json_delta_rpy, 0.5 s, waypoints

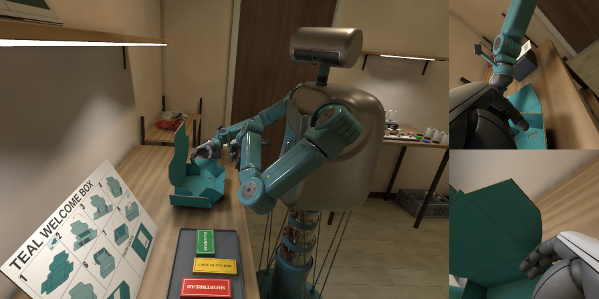R 478 -163 102, -9 98 -19, 94 2 -33, 64, tips 15 7 125, 21 86 125, 4 86 125. L 323 -77 141, 12 -2 -99, -42 90 -7, 25, tips 15 -19 125, 15 -74 126, 6 -44 74. Base. Camera 325 945 611, 4 -93 -38, -99 -7 7

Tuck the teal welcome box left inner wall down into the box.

{"right": {"position": {"x": -1.8, "y": 2.3, "z": -13.4}, "rotation": {"roll": -0.2, "pitch": 0.4, "yaw": 0.3}, "grip": 0.73, "thumb": {"thumb_x": 0.1, "thumb_y": 0.1, "thumb_z": 0.0}, "index": {"index_x": 0.0, "index_y": 0.2, "index_z": 0.0}, "middle": {"middle_x": -10.0, "middle_y": 15.0, "middle_z": -1.0}}, "left": {"position": {"x": 15.1, "y": -0.2, "z": -82.5}, "rotation": {"roll": 0.0, "pitch": 0.1, "yaw": 0.0}, "thumb": {"thumb_x": -0.2, "thumb_y": 0.6, "thumb_z": 0.1}, "index": {"index_x": -0.5, "index_y": 0.1, "index_z": -0.9}, "middle": {"middle_x": 0.0, "middle_y": -0.1, "middle_z": 0.0}}}
